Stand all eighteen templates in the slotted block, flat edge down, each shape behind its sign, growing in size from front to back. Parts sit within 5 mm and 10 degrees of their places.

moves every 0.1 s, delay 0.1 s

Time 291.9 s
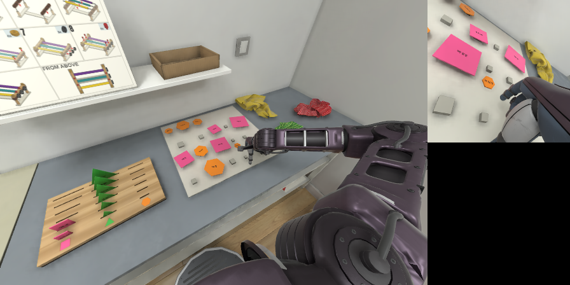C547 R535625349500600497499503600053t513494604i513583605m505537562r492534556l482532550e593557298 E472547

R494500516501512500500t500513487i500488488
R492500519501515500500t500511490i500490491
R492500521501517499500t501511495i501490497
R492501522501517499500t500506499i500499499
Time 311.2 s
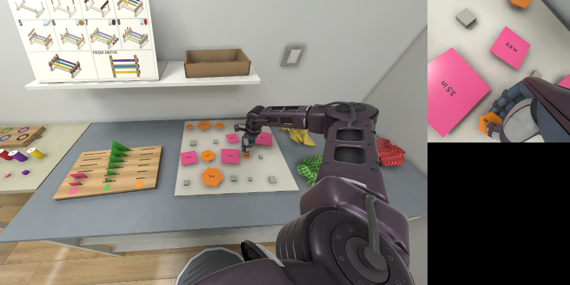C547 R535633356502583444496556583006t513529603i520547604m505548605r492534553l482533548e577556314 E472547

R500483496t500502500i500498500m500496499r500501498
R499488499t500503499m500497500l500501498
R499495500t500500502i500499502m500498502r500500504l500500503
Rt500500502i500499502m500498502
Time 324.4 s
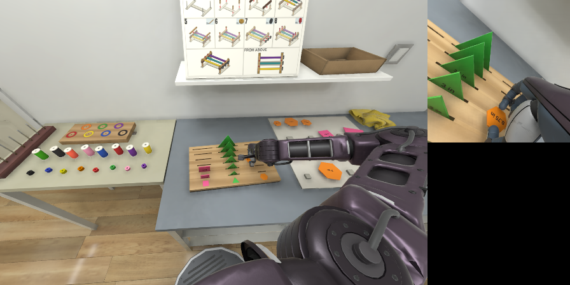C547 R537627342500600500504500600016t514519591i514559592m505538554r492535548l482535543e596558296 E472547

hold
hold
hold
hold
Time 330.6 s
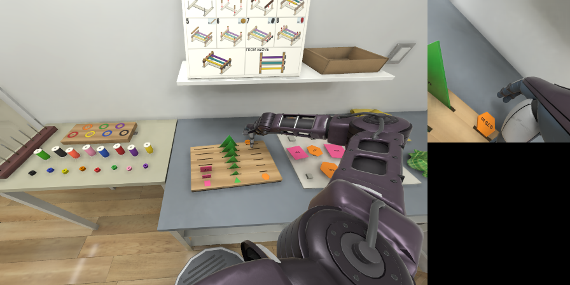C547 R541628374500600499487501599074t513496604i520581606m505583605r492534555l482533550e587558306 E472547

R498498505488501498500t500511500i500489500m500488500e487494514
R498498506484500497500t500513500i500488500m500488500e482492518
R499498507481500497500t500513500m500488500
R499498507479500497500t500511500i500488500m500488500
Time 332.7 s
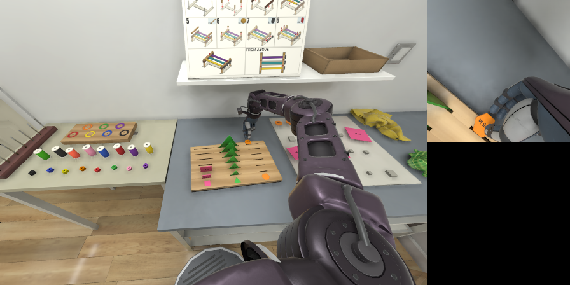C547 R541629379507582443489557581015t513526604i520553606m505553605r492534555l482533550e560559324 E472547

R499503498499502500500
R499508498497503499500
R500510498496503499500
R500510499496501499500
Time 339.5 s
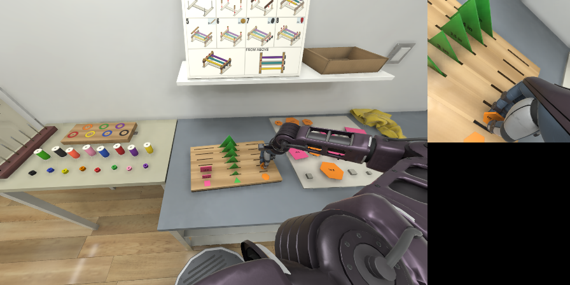C547 R551629335498593462498538593000t512532604i520544605m505545604r492535550l482534546e600559286 E472547

R498503496504495500500
R497505494506492500500
R498505494505493500500
R499504498
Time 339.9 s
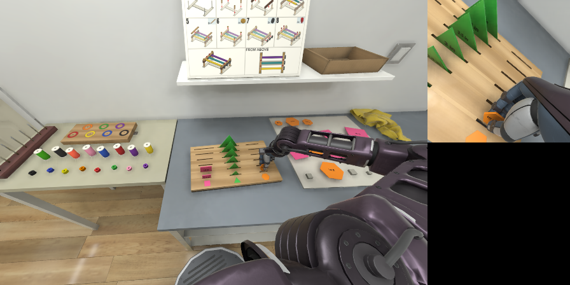C547 R551630334500594467491533594000t512532604i520544605m505545604r492535550l482534546e601559284 E472547

R499503500
R499503500501500500500
R499502499506500501500
R499501497512500501500
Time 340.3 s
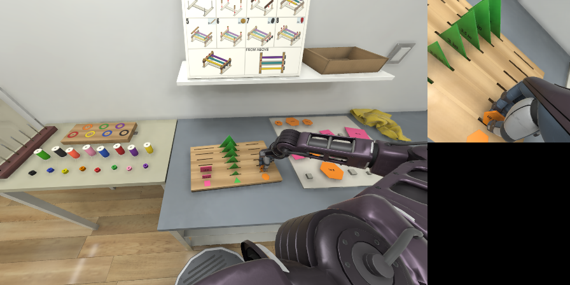C547 R551632334500595469490531594001t512531604i520544605m505545604r492535550l482534546e601559284 E472547

R500500495515500502500
R500500494516500502500
R500501495516500502500
R499501495516500502500t501503499i499498499
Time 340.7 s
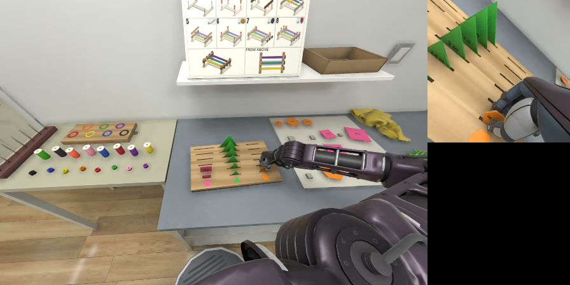C547 R551632333498599488489511599001t512531604i520544605m505545604r492535550l482534546e604560277 E472547

R499501495516500502500e504511478
R500501495515500502500e503519473
R499501497509500501500e502517480
R499501499
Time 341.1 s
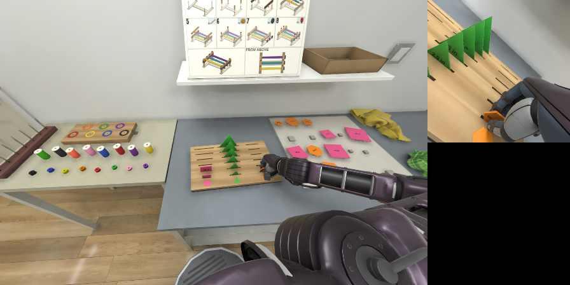C547 R551632332495599509490490599000t512532604i519544605m505545604r492535550l482534546e606564268 E472547

hold
R499501501500500500500
hold
hold
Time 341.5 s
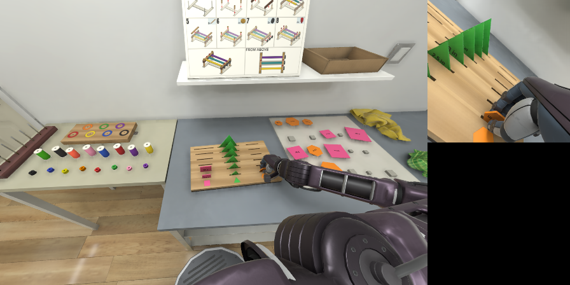C547 R551632332495599511489489599000t512532604i519544605m505545604r492535550l482534546e606567266 E472547

hold
Rt501502500
R499500500t500501500i500499500m500499500
Rt500499500i500501500m500501500
R499499499t500496500i500503500m500503500
R499497500i500504500m500504500
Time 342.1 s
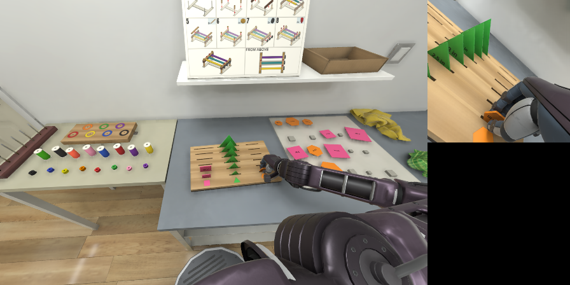C547 R551632332494599511490489599001t512532604i520545605m505546605r492535550l482534546e606567266 E472547

R499495500t500499500i500500499m500501500
R499490500t500489500i500512500m500511500r500500502l500500501
R499486500t500477501i500522501m500523501
R499483500i500522501m500523501l500500501
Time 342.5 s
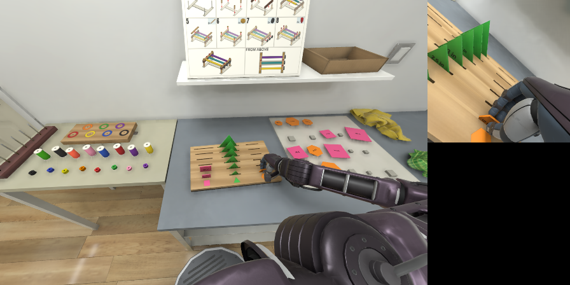C547 R551630332495599511490489599009t512528604i520548605m505550604r492535551l482534546e606566265 E472547

R499483500i500516500r500500502l500500501
R499489500l500500501
Rl500500501
Rr500500501l500500501
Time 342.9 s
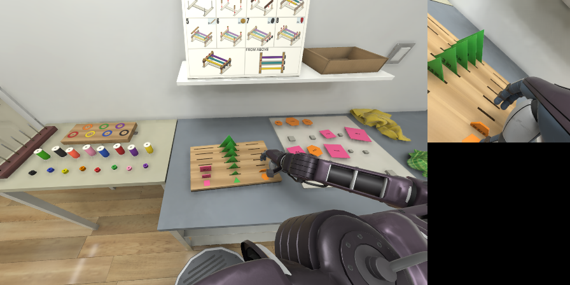C547 R551624332495599511490489599053t512507605i520572605m505572605r492535553l482534548e607564264 E472547

R499500500i500501500
hold
Rr500499501l501500501 B499498501
B495490505
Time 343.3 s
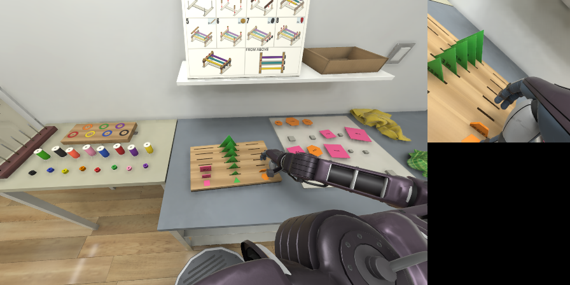C547 R551624332495599511490489599054t512506605i520573605m505573605r492535554l481534549e607564264 E472547

B488477511
Rr500499501l500499501 B482464518
B478455522
B476451524
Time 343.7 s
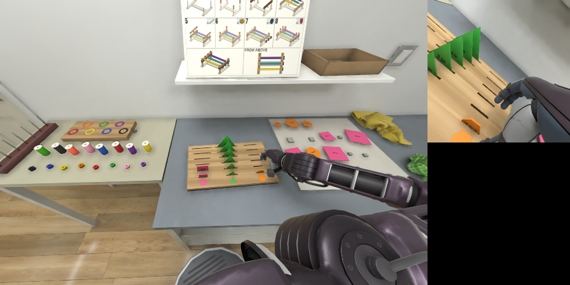C547 R551624332495599511490489599055t512506605i520573605m505573605r492534555l482534550e608564264 E472547

B477455522
B481464518
B488477512
B495489506
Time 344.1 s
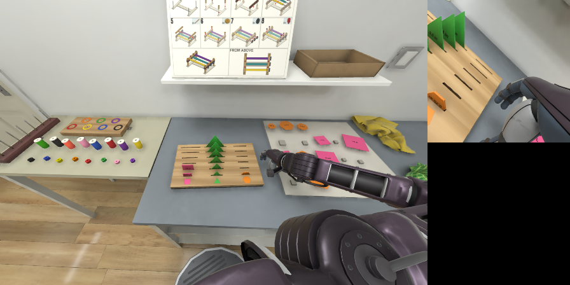C547 R550624332494599510490489599055t512506605i520573605m505573605r492533556l482533550e605564264 E472547

B495490505
B487480510
B478466517
B473457522
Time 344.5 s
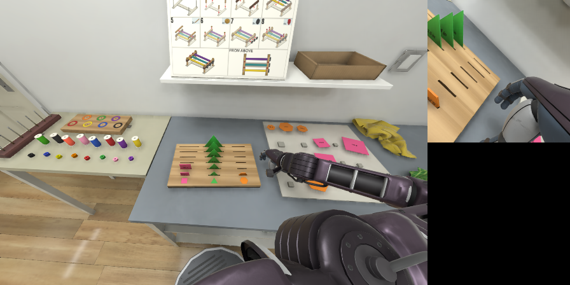C547 R551623332495599510489489599055t512506605i520573605m505573605r492533556l482533550e609564263 E472547

B471453524
B473456522
B477464518
B486478512
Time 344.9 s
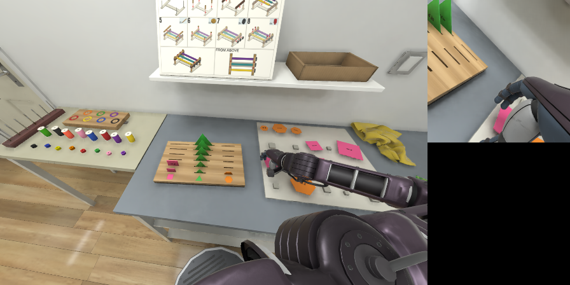C547 R551624332494599510490489599055t512506605i520573605m505573605r492533556l482533550e606564264 E472547

B493490506
B493491506
B485481511
B474467518
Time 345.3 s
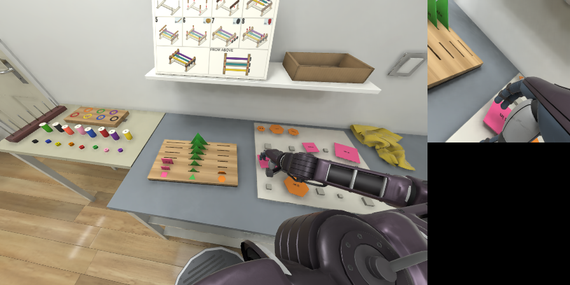C547 R550624332495599511489489599055t512506605i520573605m505573605r492533556l482533550e607564264 E472547

B468457523
B466455524
B470460522
B476469518
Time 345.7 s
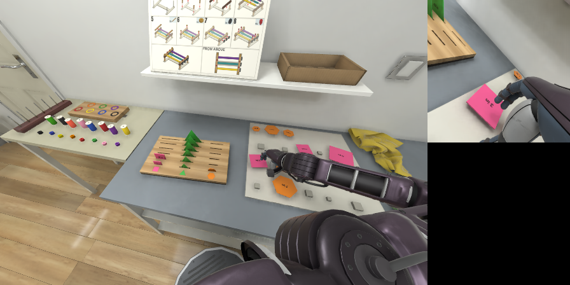C547 R551624332494599511490489599055t512506605i520573605m505573605r492533556l482533550e606564264 E472547

B486482511
B493491505
B490490506
B480480513
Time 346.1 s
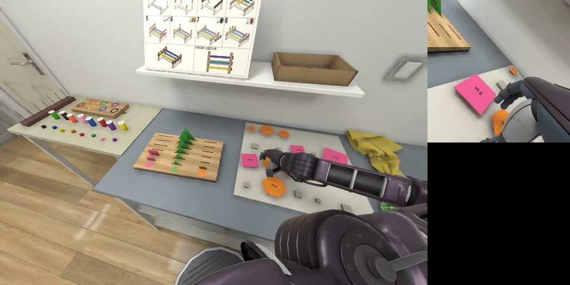C547 R550624332494599511489489599055t512506605i520573605m505573605r492533556l482533550e606564264 E472547

B470468520
R506500498501500501500 B464461523
B462459524
B466464522
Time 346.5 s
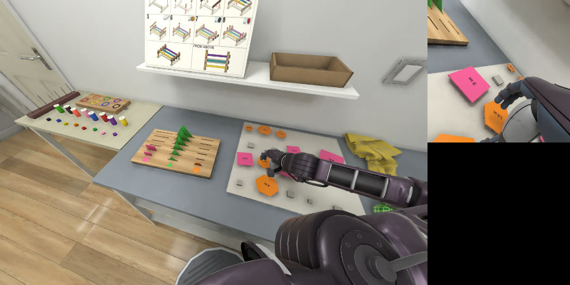C547 R551624332495599511490489599055t512506605i520573605m505573605r492533556l482533550e607564263 E472547

B474473517
B485485509
hold
hold
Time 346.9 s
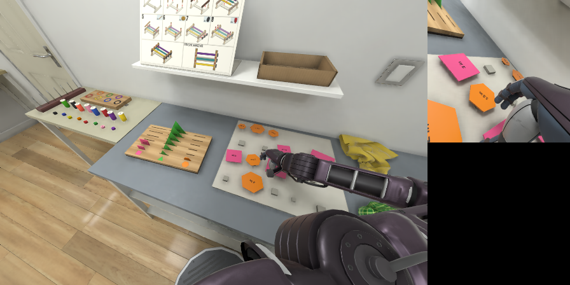C547 R550624332494599511489488599055t512506605i520573605m505573605r492533556l482533550e605564264 E472547

hold
hold
hold
hold
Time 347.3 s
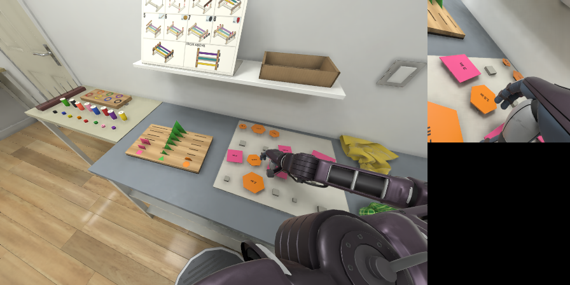C547 R551624332495599511489488599055t512506605i520573605m505573605r492533556l482533550e607564263 E472547

hold
hold
R504500505499501500500
R511499512497503499500
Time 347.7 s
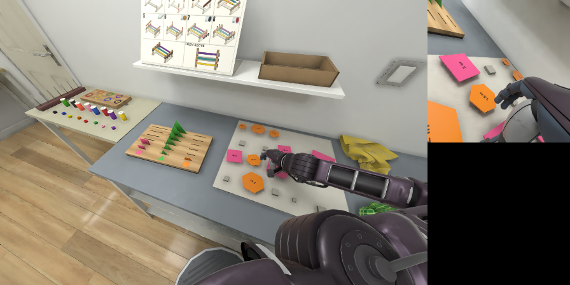C547 R551624332494599511489488599055t512506605i520573605m505573605r492533556l482533550e607564263 E472547

R521499521495505499500
R527499527494507498500
R534499533493509498500e497494517
R537500536492510498500e496497520
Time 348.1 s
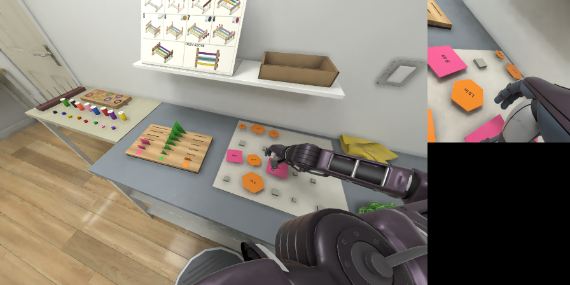C547 R558624339496600506495494600055t512506605i520573605m505573605r492533556l482533550e607561267 E472547

R539503538492511499500
R539506538492510499500
R535509534493509499500
R531510530493508499500
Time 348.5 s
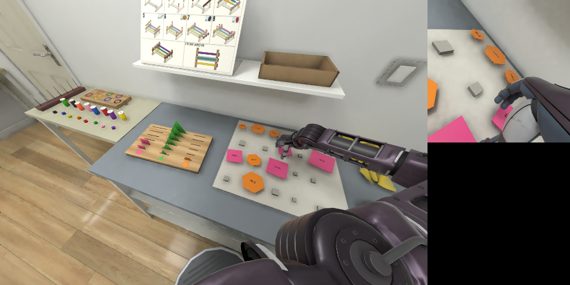C547 R574625353497600494509506599055t512506605i520573605m505573605r492533556l482533550e604559276 E472547

R522510521495506499500
R515507514497504499500
R507504506
R502501502500501499500
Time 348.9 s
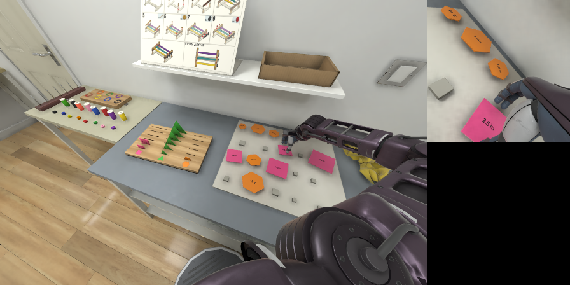C547 R584629362497599487518514597055t512506605i520573605m505573605r492533556l482533550e601558285 E472547

hold
hold
hold
hold
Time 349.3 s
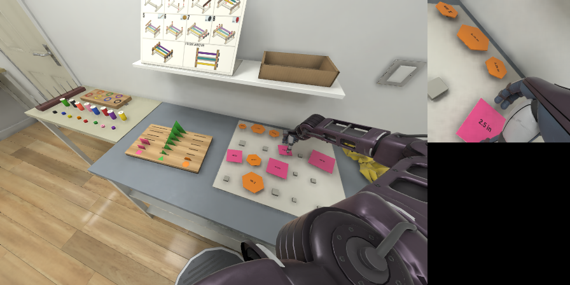C547 R584629363498599487519513597055t512506605i520573605m505573605r492533556l482533550e600558286 E472547

R499505499
R499510498
R499511498
R499508499
R499505499
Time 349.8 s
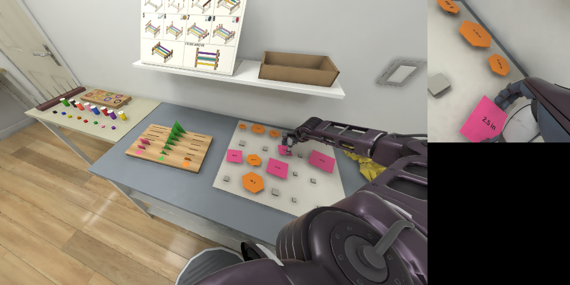C547 R584632363498599487519513597055t512506605i520573605m505573605r492533556l482533550e600558287 E472547

R499504499
hold
hold
Rm501501500
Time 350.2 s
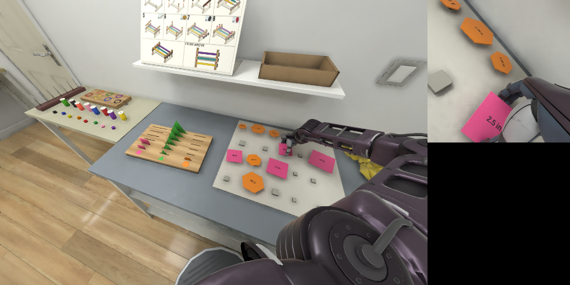C547 R584634363498599487519513597055t512506605i520573605m505573605r492533556l482533550e600558287 E472547

Rt501500500
hold
Rt500510500i500488500m500488500
hold
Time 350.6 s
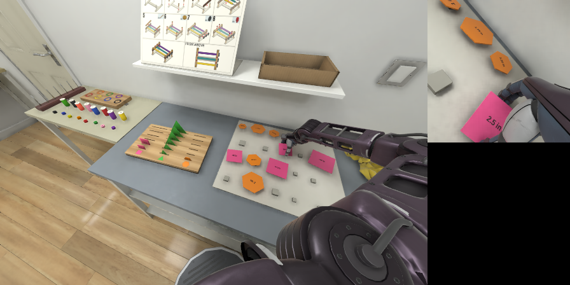C547 R584634363498599487519513597055t512506605i520573605m506573605r492533556l482533550e600558287 E472547

Rt500497500i500489500m500488500
R499500500499500501500t500500499i500502500m500502500
R499500501497500501500t501505499i500502499m500502499r500501498l500500499
Rr500500498l501500498
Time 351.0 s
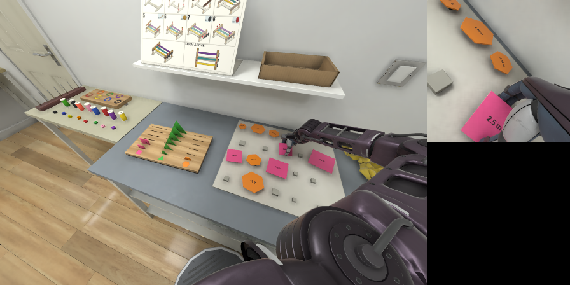C547 R584634363497599486519514597042t512507605i520562606m505561605r492533556l482533550e600558287 E472547

R499499500497500500500t500509499i500496499m500496499r500500497
R499499499t500508500i500496500l501500498
R499499500497500500500t500508499i500496500m500496499r500500498
R499500501497499501500t500509499i500496500m500496500r500501498l500500498
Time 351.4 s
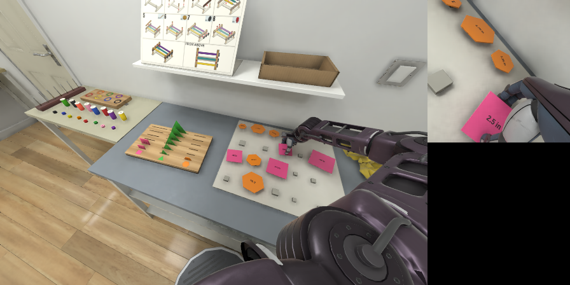C547 R584634362497598482519518597035t513513604i520561605m505561604r492534553l483533548e599558289 E472547

R499500502497500501500t500510499i500495500m500495500
R500500502496500501500t501510499i499495500m500495500r500501498
R500501502495500501500t501508499l500501499
R500501503495500501500t500504499i500499500m499500500
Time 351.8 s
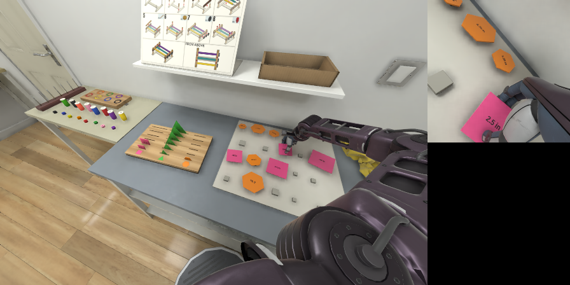C547 R584633363495597478518523596026t513518604i520557605m505556604r492534551l482533546e598558291 E472547

Rm500501500
R499500501499500500500
Rt501507500i500497500m500498500
hold
